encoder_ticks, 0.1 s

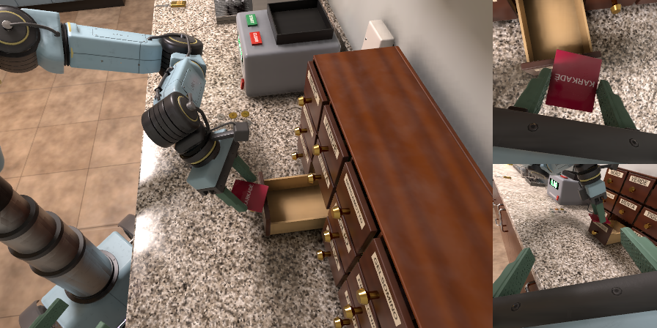R joints 40 14 -25 84 -72 81 -89, 464 1 181, -20 97 -11, 87 23 44, 110. L joints 49 54 -44 117 42 -97 66, 495 334 118, 50 21 -84, 39 -92 0, 59. Torso joints 325. Camera 724 86 671, -39 44 -81, 79 62 -4
2509,2211,1763,2999,1229,2968,1031,110,2600,2666,1550,3376,2525,942,2793,59,325

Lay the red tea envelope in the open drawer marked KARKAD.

2509,2211,1763,2999,1230,2968,1031,110,2626,2622,1546,3310,2479,871,2878,58,325
